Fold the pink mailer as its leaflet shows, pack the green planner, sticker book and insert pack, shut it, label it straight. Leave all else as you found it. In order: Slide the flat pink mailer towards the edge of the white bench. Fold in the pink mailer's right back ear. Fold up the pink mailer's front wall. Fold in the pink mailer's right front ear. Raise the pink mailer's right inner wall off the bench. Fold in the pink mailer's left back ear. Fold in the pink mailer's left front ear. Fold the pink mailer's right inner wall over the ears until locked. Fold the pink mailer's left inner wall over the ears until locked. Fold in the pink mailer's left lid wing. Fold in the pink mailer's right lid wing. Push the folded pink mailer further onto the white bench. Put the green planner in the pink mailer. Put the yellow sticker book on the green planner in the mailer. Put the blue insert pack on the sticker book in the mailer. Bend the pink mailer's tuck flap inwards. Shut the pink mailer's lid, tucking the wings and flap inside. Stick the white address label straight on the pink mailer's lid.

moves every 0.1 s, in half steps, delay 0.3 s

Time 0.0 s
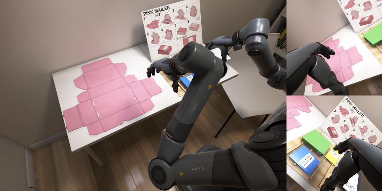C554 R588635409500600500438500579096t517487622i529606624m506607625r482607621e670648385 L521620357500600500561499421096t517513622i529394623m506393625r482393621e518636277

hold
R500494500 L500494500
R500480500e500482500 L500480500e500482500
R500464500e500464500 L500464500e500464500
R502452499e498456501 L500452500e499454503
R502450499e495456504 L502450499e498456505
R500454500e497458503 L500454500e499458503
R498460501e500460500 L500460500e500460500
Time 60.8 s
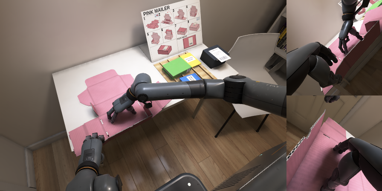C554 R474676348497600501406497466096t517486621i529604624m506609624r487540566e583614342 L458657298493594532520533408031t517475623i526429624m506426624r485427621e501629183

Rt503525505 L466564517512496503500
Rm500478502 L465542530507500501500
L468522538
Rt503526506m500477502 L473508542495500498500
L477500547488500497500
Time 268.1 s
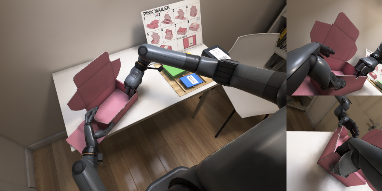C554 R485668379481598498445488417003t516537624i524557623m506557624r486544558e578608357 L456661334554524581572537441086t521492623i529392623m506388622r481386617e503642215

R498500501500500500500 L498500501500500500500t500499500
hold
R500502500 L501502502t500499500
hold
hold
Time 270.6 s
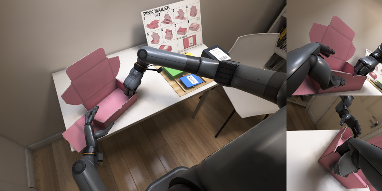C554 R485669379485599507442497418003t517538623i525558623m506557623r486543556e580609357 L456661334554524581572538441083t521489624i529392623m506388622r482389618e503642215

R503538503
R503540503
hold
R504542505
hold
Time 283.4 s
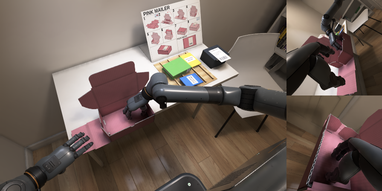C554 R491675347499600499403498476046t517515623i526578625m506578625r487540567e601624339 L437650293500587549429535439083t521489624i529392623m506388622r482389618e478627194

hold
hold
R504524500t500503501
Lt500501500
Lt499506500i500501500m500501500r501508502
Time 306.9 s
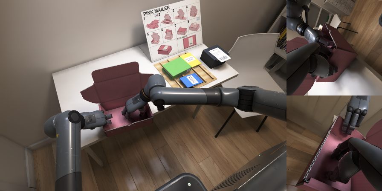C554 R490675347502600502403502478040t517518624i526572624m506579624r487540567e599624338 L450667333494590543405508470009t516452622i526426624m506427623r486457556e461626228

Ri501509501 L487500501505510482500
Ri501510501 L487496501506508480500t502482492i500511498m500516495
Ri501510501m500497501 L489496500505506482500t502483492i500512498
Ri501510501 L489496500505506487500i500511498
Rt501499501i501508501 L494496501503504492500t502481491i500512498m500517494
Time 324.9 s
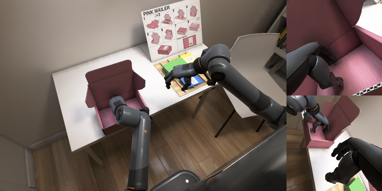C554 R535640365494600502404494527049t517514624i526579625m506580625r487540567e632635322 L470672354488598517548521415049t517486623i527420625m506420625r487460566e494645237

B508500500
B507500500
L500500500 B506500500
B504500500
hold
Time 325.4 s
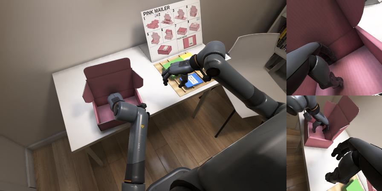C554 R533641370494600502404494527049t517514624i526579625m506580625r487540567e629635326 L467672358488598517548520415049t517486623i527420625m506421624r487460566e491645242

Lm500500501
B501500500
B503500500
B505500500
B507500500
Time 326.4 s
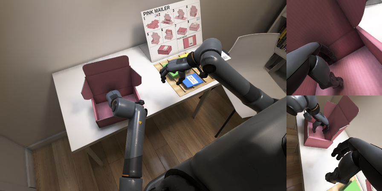C554 R531641374494600502404494527049t517514624i526579625m506580625r487540567e627635330 L465672363488598517548520415049t517486623i527420625m506421625r487460566e489645246

B509500500
B508500500
B507500500
B506500500
B504500500
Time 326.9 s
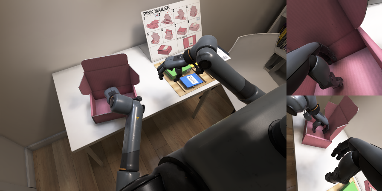C554 R528641379494600502404494527049t517514624i526579625m506580625r487540567e624635335 L462672367488598517548520415049t517486623i527420625m506421624r487460566e487645250

hold
hold
hold
hold
hold
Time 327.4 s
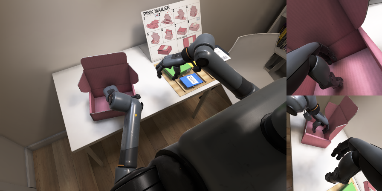C554 R527641381494600502404494527049t517514624i526579625m506580625r487540567e623635337 L461672370488598517548520415049t517486623i527420625m506420624r487460566e485645253

hold
Rt500497500i500505499m500501500
Rt500483500i502520497m500512499r500500509
Rt500466495i503533492m500529495r499515534
Rt500458486i504540485m500538489r496557546
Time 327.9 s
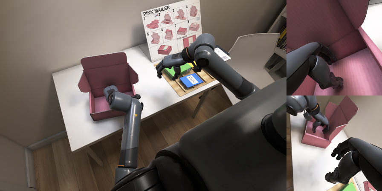C554 R527641381494600502404494527049t517514624i526579625m506580625r487540567e623635337 L461672369488598517548520415049t517486623i527420625m506420624r487460566e485645253

Rt501468485m500534487r493585528
Rt501480486i502518488r494569506
Ri501508494m500513492
Rr499514492
Rr499508495
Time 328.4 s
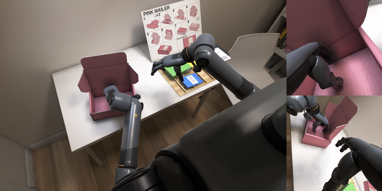C554 R527641381494600502404494527096t517473615i531622612m506618615r483590616e623635337 L461672369488598517548520415049t517486623i527420625m506420624r487460566e485645253

Rt500501500i500500501m500500501r500502500
R506500513500506500500t500506505i499494506m500493507r501493507 L498494494500506500500
R515502530499512498500t500510509i499488510m500488510r501489509 L494488487499512498500
R527504552499520498500t500512509i499487510m500487509r501489508 L490480478498522496500
R535504570499528498500t500506504i499494504m500494504r501494504 L487472471497530497500
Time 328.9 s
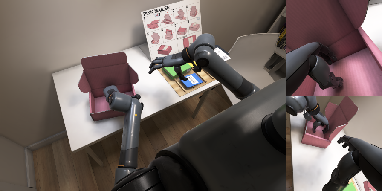C554 R527641381494600502404494527096t517463606i532630606m506630608r480629605e623635337 L461672369488598517548520415049t517486623i527420625m506420624r487460566e485645253

R540504581497534497500t500502502i499496503m500496503r500497502 L486456469497530497500
R541504585497534497500m500499501 L489442470496528495500
R542506582498534496500t499500500 L490432472494526496500
R542504582498534496500t499501500 L488424472495522498500
R540504583498534496500t500502500 L474434465496524500500
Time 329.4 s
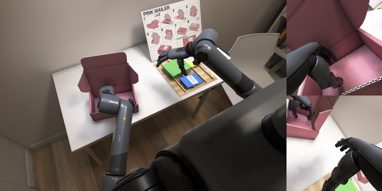C554 R534641396496600501412496547096t517474616i530617617m506617618r481617615e623634339 L458665363494598517530518406049t517486623i527420625m506420624r487460566e475642246

R540506581499532498500t500501500i500499500m500499500 L459458455497530499500
R534504568501528497500t500503501i500497501m500498500 L446476447499532498500
R524502551501522497500t500501500i500500499m500501500 L443480444500534500500
R515500529499512498500t500501500i500501500m500501500 L443482444500534500500
L442484447499534498500
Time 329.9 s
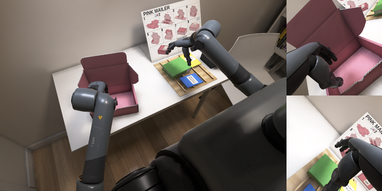C554 R546643419499600500431499572096t517476616i530615618m506616619r481616615e621632344 L453648354499599514506514401049t517486623i527420625m506420624r487460566e461634240

R501500502 L435488456497534499500
R500500500502500499500 L430490469498536501500e468472507
L425494483500536500500
L421496489499534498500
L420496491499534498500
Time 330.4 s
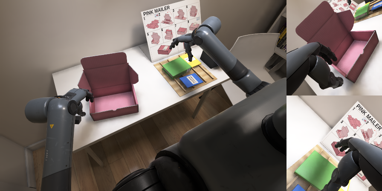C554 R549643427500600499439500579096t517478617i530615618m506616619r481616615e620630347 L436644339503599513474514404049t517486623i527420625m506420624r487460566e451622229

L420496491500534500500
L431496493501530502500
L449496494500524500500
L470498496498514501500
hold
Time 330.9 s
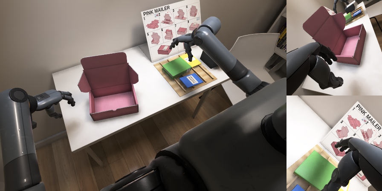C554 R549643427500600500439500579096t517478617i530615618m506616619r481616615e620630347 L415642336508599512445514418049t517486623i527420625m506420624r487460566e442615240

hold
L503500492502506506500t500499500i500501500m500501500
L504502485506514508500t500498500
L508506479510522513500t501492500i500504500m500503500r500500499
L515508480513528516500t500498500i500501500m500501500r500500501
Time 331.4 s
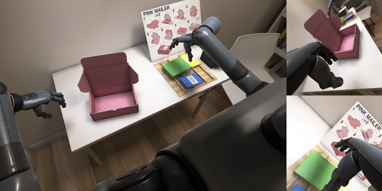C554 R549643427500600500439500579096t517478617i530615618m506616619r481616615e620630347 L408642335509599510435514425049t517486623i527420625m506420624r487460566e438611246

L536508502513530516500t500493499i500504499m500504499r500500499
L555508526512530517500t500502500i500500499m500501500r500500501
L568512540510530518500i500499500
L571512548509532516500i500498501m500499501
L572516549511532515500
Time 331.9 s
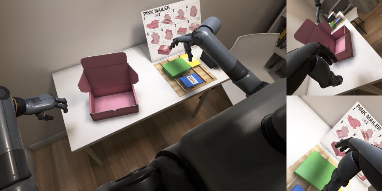C554 R549643426500600500439500579096t517478617i530615618m506616619r481616615e620630347 L412643332500598519420512442041t517481623i526423625m506423624r487460567e440613242

L568522547513528516500
L557534541515524513500
L540546533511518510500
L521554519506510504500
L505554507503502501500
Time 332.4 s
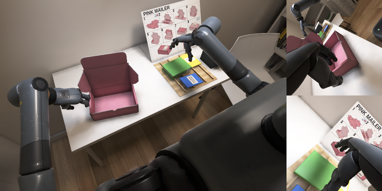C554 R549643427500600500439500579096t517478617i530615618m506616619r481616615e620630347 L430648345492595530405502468044t517483624i526422625m506423625r487460567e442617246

L500546500
L499534498
L499518498
L500506500
hold
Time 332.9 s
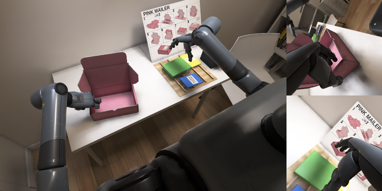C554 R549643427500600500439500579096t517478617i530615618m506616619r481616615e620630347 L436661350491593536403499476044t517483624i526422625m506423625r487460567e446622248

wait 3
L500498500
hold
L500498500
hold
hold
Lt500497500i500504500m500503500
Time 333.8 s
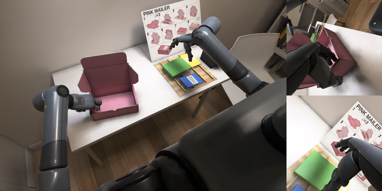C554 R549643427500600500439500579096t517478617i530615618m506616619r481616615e620630347 L436663349490593536403499476044t517483624i526422625m506423625r487460567e446623248

Lt500495500i499506500m500505500
Lm500505500
Lt500496500i499506500m500505500
Lt500496500i499506500m500505500
Li499506500m500505500
Lt500496500i499506500m500505500
Lt500496500i499506500m500505500
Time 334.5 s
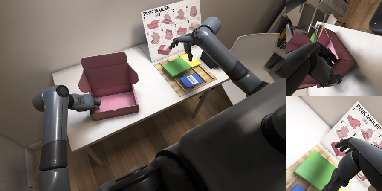C554 R549643427500600500439500579096t517478617i530615618m506616619r481616615e620630347 L436663349490593536403499476033t517478624i526429625m506429625r487460567e446622248

Lt500496500i499507500m500505500
Lt500496500i499507500m500505500
Lt500496500i499507499m500505500
Lt499495500i499508499m500505500
Lt499495500m500506500
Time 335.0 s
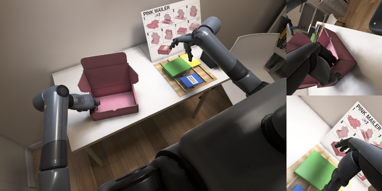C554 R549643427500600500439500579096t517478617i530615618m506616619r481616615e620630347 L436663349490593536403499476019t517473624i525438625m506436625r487460567e446622248

Lt499500500i500501500m500506500
Lm500506500
Lt501491498i500505498m500502498r500500499
Lt503478493i499511496m500507495r500500497
Lt504467487i499516494m500511493
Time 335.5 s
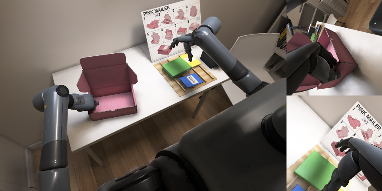C554 R549643427500600500439500579096t517478617i530615618m506616619r481616615e620630347 L436663349490593536403499476008t516469624i524445625m506444625r487460567e446622248

Lt504467485i499518492m500514492r500500497
Lr500500497
Lt505468486i498518492m500514492r500500497
Lr500500497
Lr500500497
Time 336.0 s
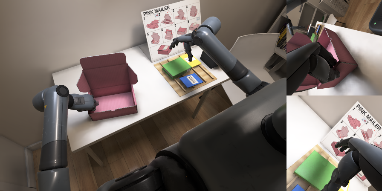C554 R549643427500600500439500579096t517478617i530615618m506616619r481616615e620630347 L436663349491593536403499476004t516466623i524447625m506446624r487460564e446622248

hold
Lr500499497
hold
L506500498500498500500
L511500495500492500500i498519491r500499499
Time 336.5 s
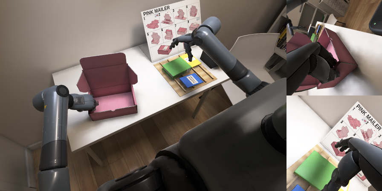C554 R549643427500600500439500579096t517478617i530615618m506616619r481616615e620630347 L436663349491593536403500476003t516466623i524447625m506446624r487460559e446622248

L517500493500488500500
L520500491500484500500
L522500490500482500500
L522500490500482500500
L522500490500484500500
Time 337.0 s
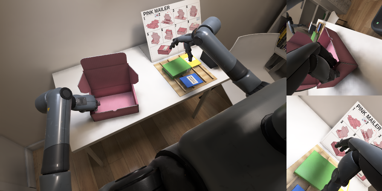C554 R549643427500600500439500579096t517478617i530615618m506616619r481616615e620630347 L438663348488593535405500470003t516466623i524447625m506446624r487458557e448623246

L523500492502484499500
L517500495503486501500
L511500495501490502500
L507500497
hold
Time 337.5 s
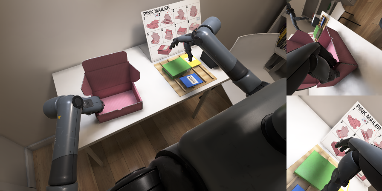C554 R549643427500600500439500579096t517478617i530615618m506616619r481616615e620630347 L444663346483593533411500455003t516466623i524447625m506446624r487458557e452626239

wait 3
Lt505475491i499514494m500510495r500499500
Lt502491497i500505498m500504498
Lt500501500i500499500m500499500r500501500
Lt500501500i500499500m500499500r500501500
Lt500501500i500498500m500498500
Lt500501500i500498500m500498500
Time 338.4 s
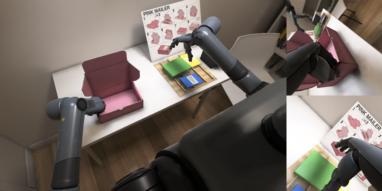C554 R549643427500600500439500579096t517478617i530615618m506616619r481616615e620630347 L445663346482593533412500452004t516467624i524447625m506445624r486457557e453627237

Lt500504499i501491500m500494499r500500502
Lt501509499i501486500m500489500r500501505
Lt501513500i502483500m500485500r500502506
Lt501512500i501485499m500485500r500501506
Lt500507500m500490500r500500505
